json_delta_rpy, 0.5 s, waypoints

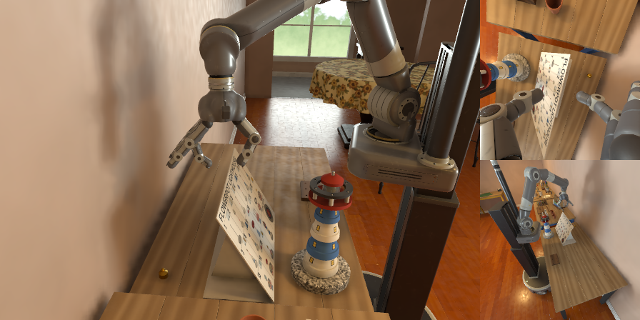R 450 419 374, -8 12 -99, 91 41 -2, 59, tips 0 -42 167, 30 125 157, 0 40 169, -30 125 157. Base. Camera 158 1155 759, 29 -85 -43, -94 -33 1

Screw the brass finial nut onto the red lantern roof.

{"arm": {"position": {"x": 87.2, "y": 30.2, "z": -59.8}, "rotation": {"roll": -2.6, "pitch": -2.0, "yaw": 20.6}, "thumb": {"thumb_x": 0.0, "thumb_y": 0.6, "thumb_z": -0.6}, "index": {"index_x": 0.0, "index_y": -0.3, "index_z": 0.3}, "ring": {"ring_x": 0.0, "ring_y": 0.8, "ring_z": -0.4}}, "base": {"forward": 0.1, "left": 0.0, "turn_left": 0.0}}
